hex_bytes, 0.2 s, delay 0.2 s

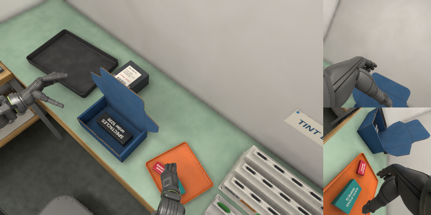R 112 886 187, 45 86 23, -39 -5 92, 81, tips 13 -8 104, 17 85 106, 3 87 105, -11 88 102, -23 86 87. L -268 618 401, 96 28 7, -2 28 -96, 81, tips 13 10 103, 18 -89 104, 3 -89 105, -11 -90 102, -24 -88 86. Base. Camera 981, 7 87 49, 100 -7 0

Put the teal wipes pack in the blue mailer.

8297F48417FB7F67FB000800800800800800800800800800800800800800800800800800800800800800000800800800800800800800800800800800800800800800800800800
